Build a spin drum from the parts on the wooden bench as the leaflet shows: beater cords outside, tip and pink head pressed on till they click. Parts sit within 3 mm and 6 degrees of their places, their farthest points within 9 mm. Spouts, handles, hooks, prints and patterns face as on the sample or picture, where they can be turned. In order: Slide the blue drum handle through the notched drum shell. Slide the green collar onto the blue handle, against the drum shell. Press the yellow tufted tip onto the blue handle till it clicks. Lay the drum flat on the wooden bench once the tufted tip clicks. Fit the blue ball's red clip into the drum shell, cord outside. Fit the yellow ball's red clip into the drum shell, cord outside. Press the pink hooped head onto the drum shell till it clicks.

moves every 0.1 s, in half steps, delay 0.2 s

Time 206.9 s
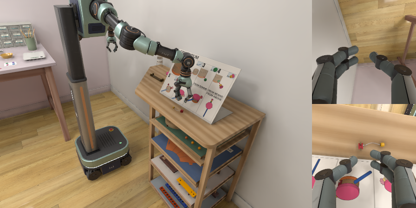C531 R544638494500600500428500569024t500479645i512520646m488520646e469555501 L396633725495598518409502460020t500519646i512481647m488481646e323591698

R501550487500502498500
R500548492
R497542497
R496532499
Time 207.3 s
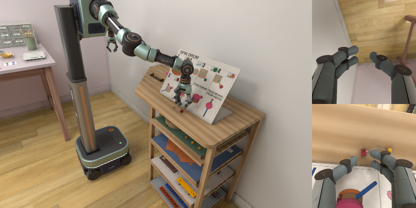C531 R545649491500600500428500570024t500479645i512520646m488520646e471565508 L396633725495598518409502460020t500519646i512481647m488481646e323591698

R498522500
R498510500
hold
hold
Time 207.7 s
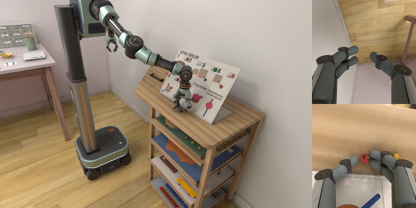C531 R545655491500600500428500570024t500479645i512520646m488520646e472569512 L396633725495598518409502460020t500519646i512481647m488481646e322591698

hold
hold
Rt500505500i500496500m500496500
hold
Rt500505500i500496500m500496500
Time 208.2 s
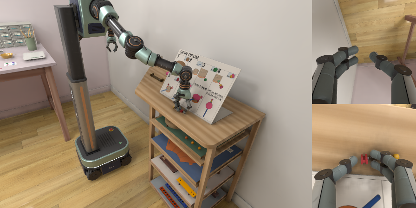C531 R544655491500600500428500570023t500480645i512519646m488520646e472569512 L396633725495598518409502460020t500519646i512481647m488481646e322591698

Rt500505500i500496500m500496500
Rt500505500i500496500m500496500
Rt500504500i500496500m500496500
Ri500496500m500496500
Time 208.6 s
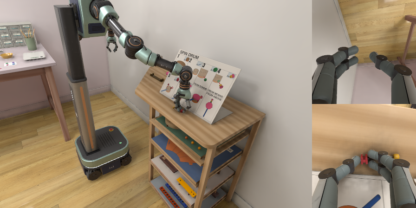C531 R544655491500600500428500570011t500486645i512514646m488515646e472569512 L396633725495598518409502460020t500519646i512481647m488481646e322591698

Rt500502499i500499500m500499500
Rt500505498i500497499m500497499
Rt500509496i500495497m500495497
R498494500
R498484500t500509497i500494498m500494498
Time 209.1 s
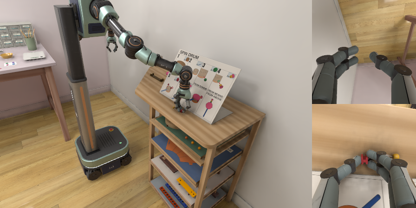C531 R544655491500600500428500570008t500488645i512513647m488513647e472569512 L396633725495598518409502460020t500519646i512481647m488481646e322591698

R496474499t500508497
R496468499
R493462498m500493498
R492450494
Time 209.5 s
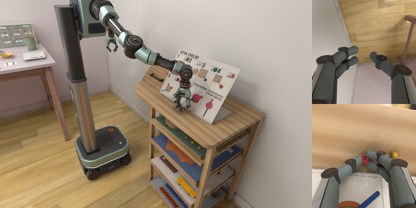C531 R544651491500600500428501570007t500489645i512512646m488513646e471566508 L396633725495598518409502460020t500519646i512481647m488481646e322591698

R491450496
R491456498
R494472500
hold
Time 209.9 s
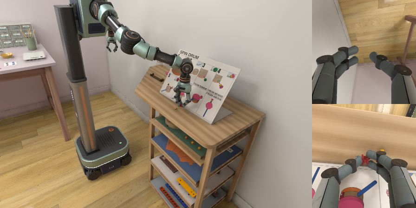C531 R543642490501600500428501570006t500489645i512512646m488513646e468556501 L396633725495598518409502460020t500519646i512481647m488481646e322591698

R496496501
hold
hold
hold
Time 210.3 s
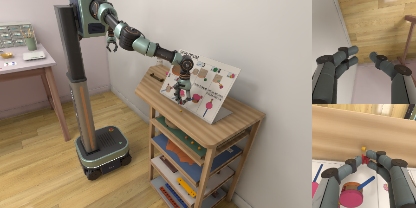C531 R543640490500600500428500570006t500489645i512512646m488513646e468554500 L396633725495598518409502460020t500519646i512481647m488481646e323591698

hold
hold
hold
hold
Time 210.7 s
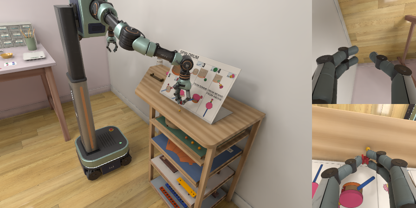C531 R543640490500600500428500570006t500489645i512512646m488513646e468554500 L396633725495598518409502460020t500519646i512481647m488481646e322591698

hold
hold
hold
hold
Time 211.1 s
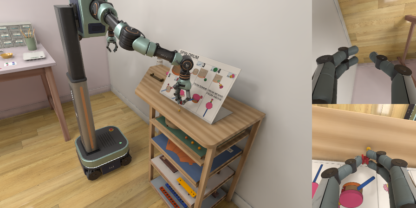C531 R543640490500600500428500570006t500489645i512512646m488513646e468554500 L396633725495598518409502460020t500519646i512481647m488481646e323591698

hold
hold
hold
hold
